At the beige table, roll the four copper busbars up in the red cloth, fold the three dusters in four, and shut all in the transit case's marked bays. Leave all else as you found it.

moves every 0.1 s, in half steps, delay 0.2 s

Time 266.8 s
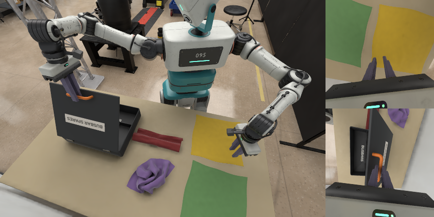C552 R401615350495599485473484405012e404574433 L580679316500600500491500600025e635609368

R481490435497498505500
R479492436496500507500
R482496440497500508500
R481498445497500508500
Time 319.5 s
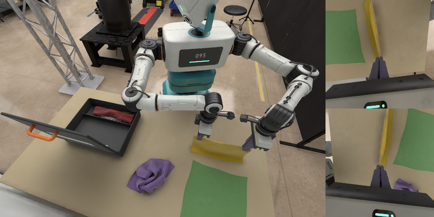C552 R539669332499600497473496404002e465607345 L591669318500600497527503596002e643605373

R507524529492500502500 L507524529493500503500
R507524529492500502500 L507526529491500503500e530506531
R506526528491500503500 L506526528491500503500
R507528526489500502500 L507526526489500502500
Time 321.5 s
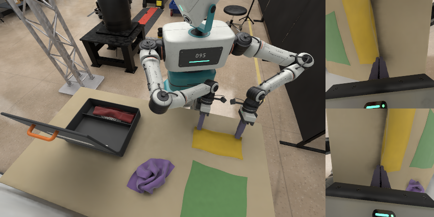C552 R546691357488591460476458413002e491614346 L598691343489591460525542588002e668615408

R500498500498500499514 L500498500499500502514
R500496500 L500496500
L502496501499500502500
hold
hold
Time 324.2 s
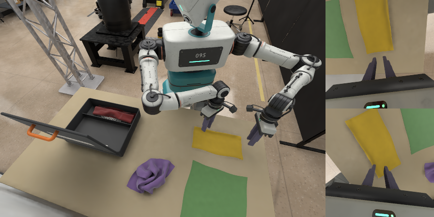C552 R553680351495599484421486440031e483614345 L605677329495599484526517595025e662608393

R514500485504528493500 L505498474506500499503
R514502485505528496500 L505498474506500499500
R514502485505528496503 L503498473504500498500
R514502485505528496500 L502498475504500498500
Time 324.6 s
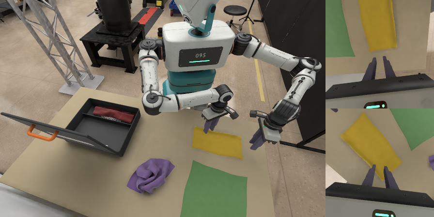C552 R556680347497599489409493459031e484616345 L606677324496599490527511596025e658608388

R514502485505528496500 L502498475506500499500
R514502485503528495500 L502498475506500499500
R515502484503528495500 L500498474504500498500
R517504485504530498500 L499498473504500498500
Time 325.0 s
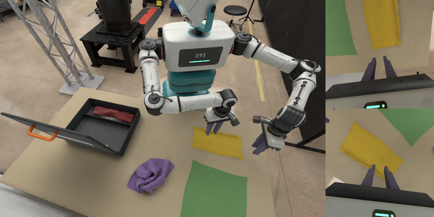C552 R559680344497600494402496480034e486617346 L607676318497600494527507596028e654608383

R517504485504530498500 L500500474504500498500
R515504484504528498500 L500500474503500499500
R515504484503526499500 L499500476503500499500
R515504488503522499500 L497498479
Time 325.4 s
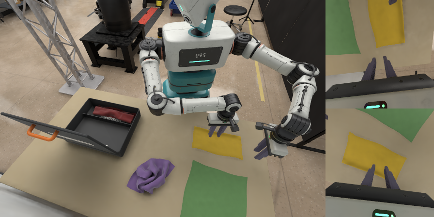C552 R562681341499600497400499500034e489618347 L607676313499600497527503596028e648608377

R511504490501518498500 L499500483501500498500
R507504493501514498500 L499500487
R506502494500508500500 L498500492
hold
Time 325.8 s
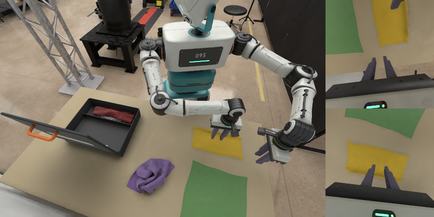C552 R566682338499600500402499520034e492619347 L607676307499600500527501596028e644608373

hold
hold
hold
R500504500500500500503
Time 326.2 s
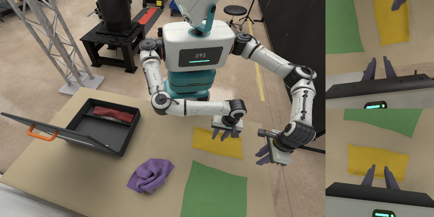C552 R566682337499600500403499523034e493619348 L606676306499600500527501596028e643608373

R503508499500502500504
R504514501
R507520500500500500506
R507526500
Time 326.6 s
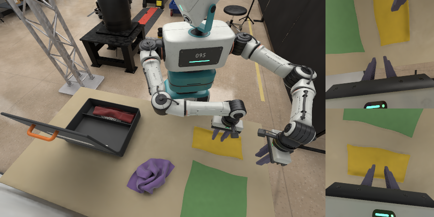C552 R567684337499600500403499524038e493619348 L606676306499600500527501596028e643608373

R507530500500502500500
R504528501
R503522499
R500516500
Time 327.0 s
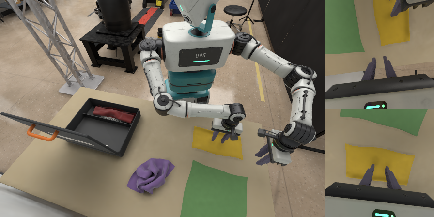C552 R568689337499600500403499525040e495622349 L606676306499600500527501596028e643608373

R500510500
hold
hold
R500500500
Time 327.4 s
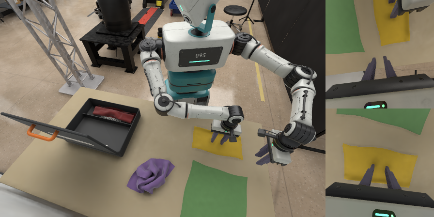C552 R568693337499600500403499525040e495623349 L606676306499600500527501596028e643608373

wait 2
R500504500
R500506500
R500506500
R500506500
R500508500
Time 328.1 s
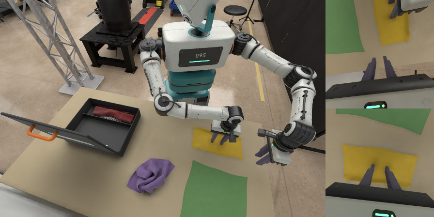C552 R568693337499600500403499525040e495624350 L606676306499600500527501596028e643608373

hold
R500506500500500500500
R500506500500500500495
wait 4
R497508501
